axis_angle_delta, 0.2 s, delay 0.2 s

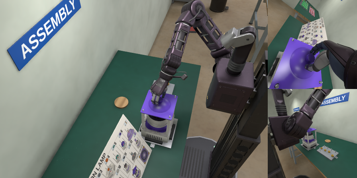R 345 127 273, 0 -1 -100, 40 92 -1, 42, tips 12 12 104, 20 67 106, 5 67 106, -9 34 52, -19 34 47. Base. Camera 217 812 1124, 24 -62 -74, -95 -32 -3

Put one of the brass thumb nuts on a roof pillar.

position: 0.1 -0.4 3.3; rotation: 0.07 0.00 1.00 0.5; gripper: 3.6; thumb: 0.1 0.6 0.0; index: 0.0 -0.3 0.0; middle: 0.0 -0.3 -0.1; ring: 0.0 -0.1 0.2; little: 0.1 -0.1 0.3
base: 0.0 0.0 0.0
